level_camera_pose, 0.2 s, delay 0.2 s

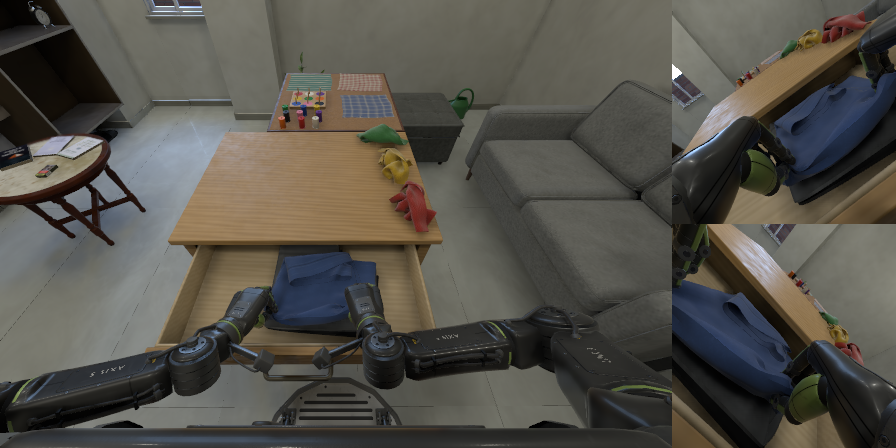R 48 603 241, 4 96 29, -21 -27 94, 3, tips 16 30 124, 22 49 125, 3 45 125, -12 46 122, -28 87 110. L -156 594 225, 17 95 25, -15 27 -95, 0, tips 10 -43 120, 22 -49 125, 4 -61 123, -12 -56 120, -28 -86 110. Base. Head 0 50. Camera 1337, 0 77 64, 100 0 0
R512651310504596529479473594003t500500500i500500500m500500500r500500500l500500500 L461649306517595525485527405000t500500500i500500500m500500500r500500500l500500500 B500500500 E500500

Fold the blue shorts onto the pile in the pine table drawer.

R512653309504597524481477595000t503533485i496478489m502492495r500501500l500501500 L461651305516597519485522404000t510479488i496521490m500502499
